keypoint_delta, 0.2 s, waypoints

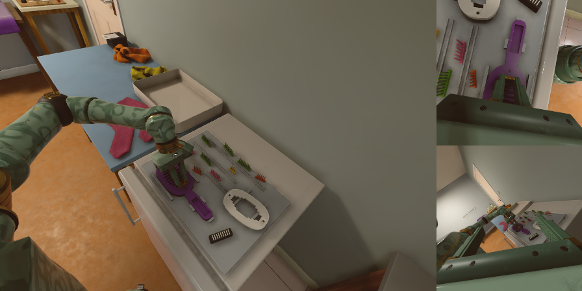R 148 278 -76, -25 5 97, 90 39 21, 110. L -69 571 358, 29 90 -32, -74 0 -67, 18. Camera 613, 7 74 67, 100 -10 0

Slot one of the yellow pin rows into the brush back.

R500500500 L500505500505500506494500495
